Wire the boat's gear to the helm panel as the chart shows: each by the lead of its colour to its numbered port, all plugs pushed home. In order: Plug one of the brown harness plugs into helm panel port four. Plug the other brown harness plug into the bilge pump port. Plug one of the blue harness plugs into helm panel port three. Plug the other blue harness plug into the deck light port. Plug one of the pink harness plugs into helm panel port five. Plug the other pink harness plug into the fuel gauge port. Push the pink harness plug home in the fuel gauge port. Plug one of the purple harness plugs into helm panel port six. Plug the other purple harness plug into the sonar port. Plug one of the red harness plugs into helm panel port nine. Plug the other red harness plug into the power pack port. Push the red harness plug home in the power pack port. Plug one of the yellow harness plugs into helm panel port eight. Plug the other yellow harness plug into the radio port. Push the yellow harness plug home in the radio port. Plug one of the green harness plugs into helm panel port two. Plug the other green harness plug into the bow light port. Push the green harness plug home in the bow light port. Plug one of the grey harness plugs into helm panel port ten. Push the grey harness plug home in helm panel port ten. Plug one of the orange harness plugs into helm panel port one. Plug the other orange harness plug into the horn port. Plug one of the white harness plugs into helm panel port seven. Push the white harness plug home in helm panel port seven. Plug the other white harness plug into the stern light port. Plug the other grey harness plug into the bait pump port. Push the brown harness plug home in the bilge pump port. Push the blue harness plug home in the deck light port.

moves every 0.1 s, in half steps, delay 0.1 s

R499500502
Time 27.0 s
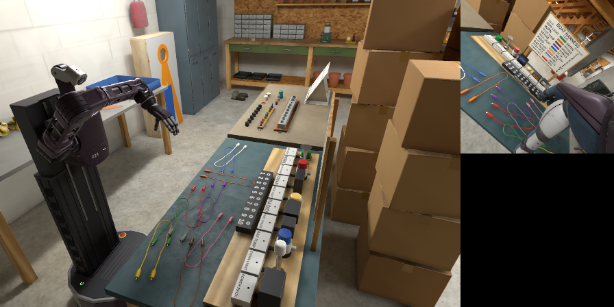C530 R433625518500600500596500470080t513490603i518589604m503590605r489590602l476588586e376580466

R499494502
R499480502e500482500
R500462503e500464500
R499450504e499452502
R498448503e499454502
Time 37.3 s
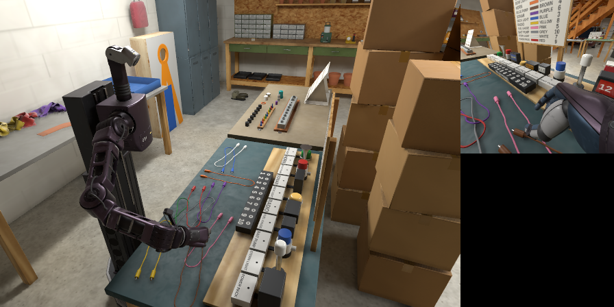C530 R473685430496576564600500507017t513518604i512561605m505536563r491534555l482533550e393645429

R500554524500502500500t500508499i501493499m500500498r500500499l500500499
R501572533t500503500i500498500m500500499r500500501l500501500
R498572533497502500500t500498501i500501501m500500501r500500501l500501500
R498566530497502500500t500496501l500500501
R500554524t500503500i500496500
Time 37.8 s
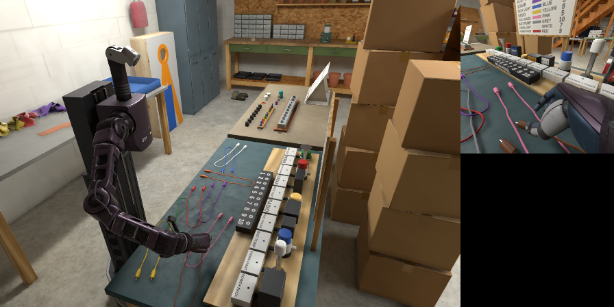C530 R473701437496577564600500506015t513520605i513559606m505536562r491534556l482533550e393653433

R500542517t500506500i500494500
R501528513i500494500
R500514507t500504500i500495500
Rt500505500i501494500
Rt500505500i501494500
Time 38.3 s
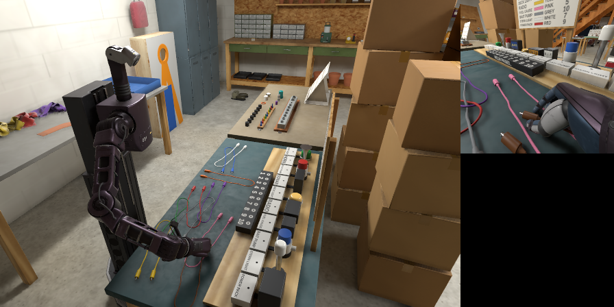C530 R473708439496577564600500505004t513527605i513551606m505536563r491534556l482533551e394657435

Rt500501500i500498500
Rt501507497i501493497m500500499r500500499l500500499
R499498502t501513495i502487494m500500497r500500497l501500498
Rt502517494i503484493
Rm500500497l501500498
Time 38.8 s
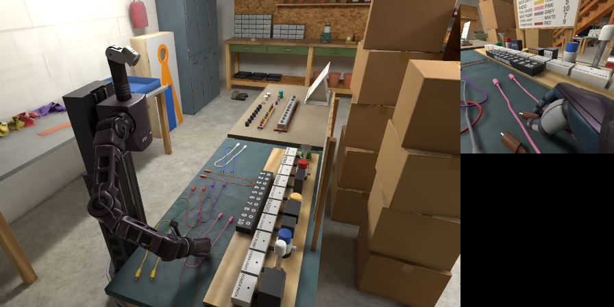C530 R473708439496577564600500505002t513528604i514549605m505536560r492534554l482533549e394657435

Rm500500497r500500498l501500498
Rr500500498
Rt501512496i501489496l500500499
Rt500504499i500496499m500500501r500500501
Rt500499500i500501500l500500501
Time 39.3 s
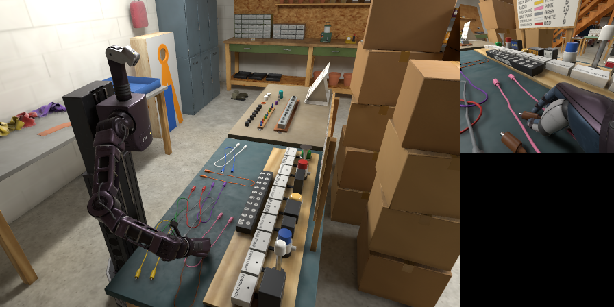C530 R473708439496577564600500505002t512528604i515549605m505536558r492533552l482533547e394657435

Rt500497500i500503500
Rt500495500i500505500
hold
Rm500500501r500500501l500500501
Ri499502500m500500502
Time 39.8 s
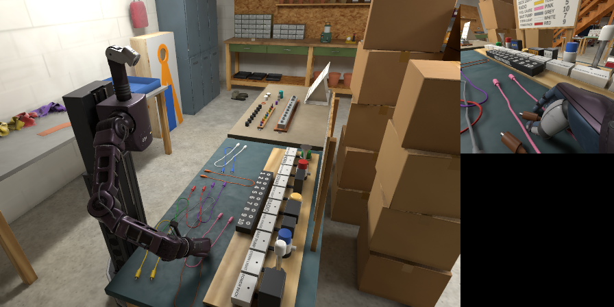C530 R473708439496577564600500505010t512523604i514555605m505537559r492533553l482533548e394657435

Rm500500503r500500502l500500502
hold
R499496502t500505500i499495500m500500502
Ri499495500
Rt500505500i500495500
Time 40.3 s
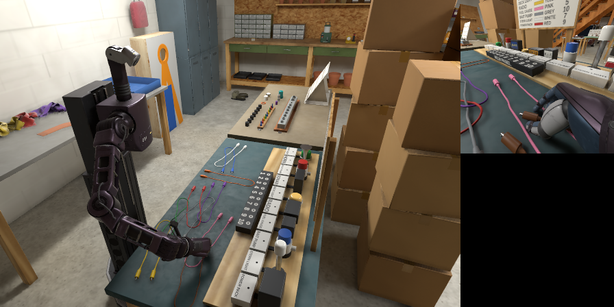C530 R473707439496577564600500505006t512526605i513553606m505536562r492533555l482533550e393656435

R500500503t500505500i500494500
Ri501494500
Rt501503499i501496499
Rt501509497i502491496m500500498r500501499l500500499
Rt502515494i503486493m500500497r500500497l501500498
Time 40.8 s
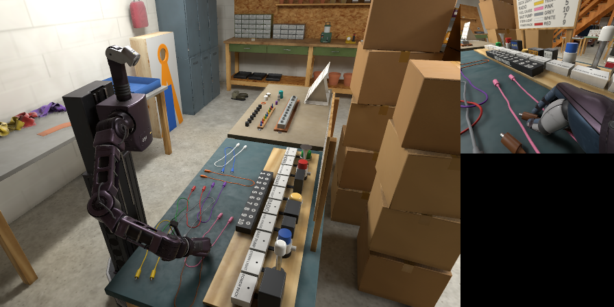C530 R473708439496577564600500505002t513528605i514549606m505536562r492534555l482533550e393657435

Rt501517494i502485493
Ri502485494m500500497r500500498l501500498
Rm500500497r500500498l500500498
R499500502t502516494r500500498l500500498
Rm500500497r500500498l500500498
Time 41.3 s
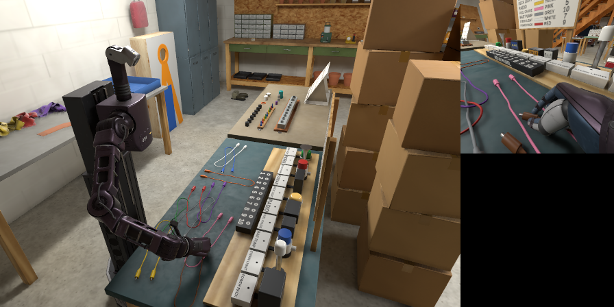C530 R473708439496577564600500505000t512529604i515548605m505537557r492533551l482533546e393657435

hold
Rm500500497r500500498l500501498
hold
hold
R502482504t503516494m500501499r500501499l500501499
R504460508
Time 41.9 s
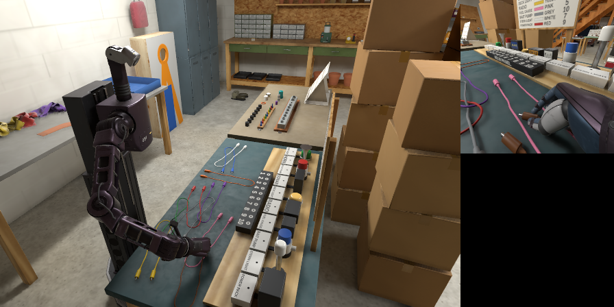C530 R473707439496577564600500505000t512530604i515548605m506537554r492534549l482534544e393656435

R513436519491494499500
R522422531480488498500
R533422543472482497500m500500499r499501499
R540432551469480495500
R544446556467480494500
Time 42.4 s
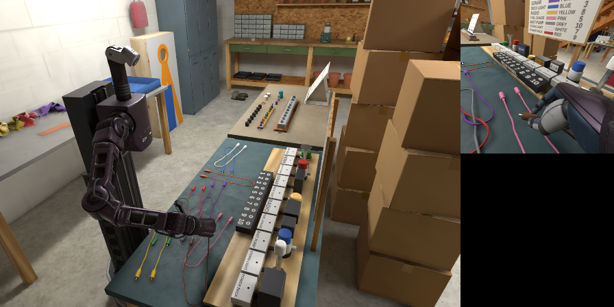C530 R479690447492587549599500516001t512530604i515548605m506538553r491535548l482535543e395648431

R546458560467480491500
R546470562470480491500
R546478562468478490500
R545484561468478490500t504516494r500501499
R543486560468480487500
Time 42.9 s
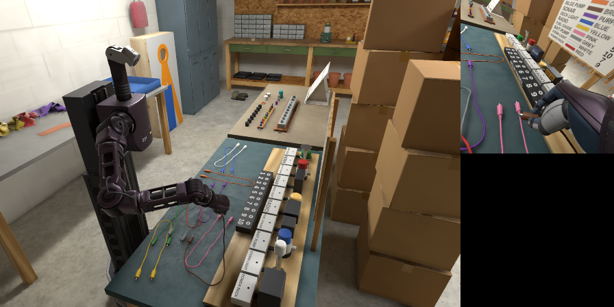C530 R491683461493598520594500534001t513530604i515548605m506538552r491535547l482535543e408648434

R541488559469480485500
R540488558469480485500t500510496i501490496l500500499
R540488558469478485500
R539490555470478484500t499499502i499501502m500499510r500498509l501498507
R539490555471478482500t499499502i499501502
